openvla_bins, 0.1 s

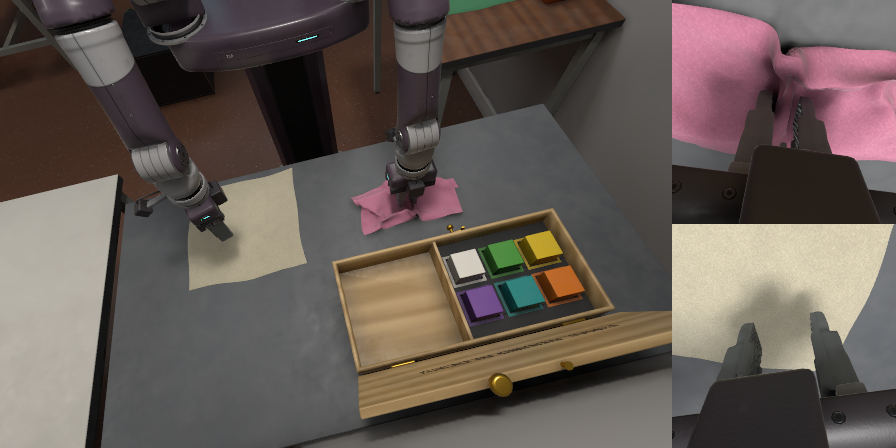R -245 3 711, 11 46 88, 50 74 -45, 42. L 165 -60 784, 10 45 89, -98 21 0, 20. Base. Camera 1475, -10 -46 -88

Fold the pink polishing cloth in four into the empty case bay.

128 128 128 128 128 128 115 127 126 129 128 128 128 54 128 128 128
